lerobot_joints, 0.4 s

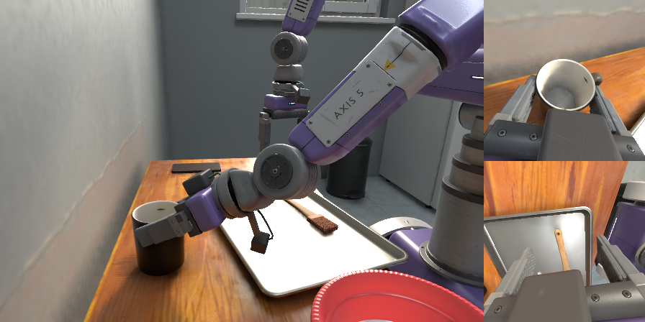R joints -26 72 -37 103 50 20 36, 440 -135 122, 1 0 -100, -95 -31 -1, 94. L joints 24 96 14 46 -85 -22 23, 702 135 79, 76 -42 -50, -49 -87 0, 79. Torso joints 150. Camera 646 606 333, -14 -94 -31, -99 14 2
{"right_j1.pos": -26.4, "right_j2.pos": 72.3, "right_j3.pos": -36.6, "right_j4.pos": 103.1, "right_j5.pos": 49.5, "right_j6.pos": 19.6, "right_j7.pos": 35.9, "right_grip.pos": 100, "left_j1.pos": 23.7, "left_j2.pos": 96.4, "left_j3.pos": 13.9, "left_j4.pos": 46.3, "left_j5.pos": -84.6, "left_j6.pos": -21.6, "left_j7.pos": 22.9, "left_grip.pos": 84, "t1.pos": 150.0}

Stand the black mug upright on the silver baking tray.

{"right_j1.pos": -28.0, "right_j2.pos": 69.6, "right_j3.pos": -38.7, "right_j4.pos": 105.3, "right_j5.pos": 48.1, "right_j6.pos": 21.5, "right_j7.pos": 36.3, "right_grip.pos": 100, "left_j1.pos": 23.7, "left_j2.pos": 96.4, "left_j3.pos": 14.0, "left_j4.pos": 46.4, "left_j5.pos": -84.4, "left_j6.pos": -21.6, "left_j7.pos": 22.6, "left_grip.pos": 74, "t1.pos": 150.0}
